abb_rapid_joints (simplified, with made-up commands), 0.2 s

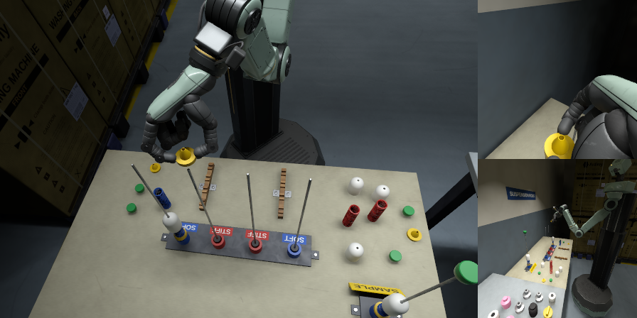R joints 56 31 116 -22 -105 60, 391 -550 441, 43 -24 -87, -49 -87 -1, 18, tips 23 30 129, 23 81 131, 8 55 75, -13 52 67. Torso joints 698. Base. Camera 712 -630 888, -48 28 -83, 60 79 -8
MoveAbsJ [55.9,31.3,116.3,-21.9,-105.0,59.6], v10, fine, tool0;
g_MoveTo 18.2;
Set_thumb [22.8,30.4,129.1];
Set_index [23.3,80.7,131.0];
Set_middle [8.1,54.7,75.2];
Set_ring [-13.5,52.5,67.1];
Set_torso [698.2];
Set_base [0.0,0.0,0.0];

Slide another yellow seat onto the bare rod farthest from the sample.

MoveAbsJ [55.4,31.7,113.8,-21.8,-103.6,60.9], v100, fine, tool0;
g_MoveTo 2.8;
Set_thumb [22.9,39.4,125.3];
Set_index [25.2,70.0,126.7];
Set_middle [8.1,54.7,75.3];
Set_ring [-13.5,52.4,67.2];
Set_base [0.2,0.0,0.0];
